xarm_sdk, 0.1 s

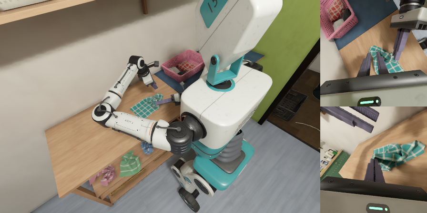R 424 57 71, 67 68 -30, 28 -61 -74, 2. L 484 12 163, 11 -41 -90, -88 38 -28, 20. Base. Camera -118 419 773, 54 -38 -75, -66 -75 -9
right.set_servo_cartesian([424.4, 57.1, 71.0, -112.0, -36.6, -30.9])
right.set_gripper_position(12)
left.set_servo_cartesian([484.2, 11.6, 163.3, -162.8, -18.8, -118.8])
left.set_gripper_position(133)
base.move(0.0, 0.0, 0.0)

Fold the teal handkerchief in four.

right.set_servo_cartesian([424.3, 57.2, 71.0, -112.1, -36.6, -30.8])
right.set_gripper_position(0)
left.set_servo_cartesian([483.1, 15.0, 172.3, -162.8, -18.8, -118.8])
left.set_gripper_position(160)
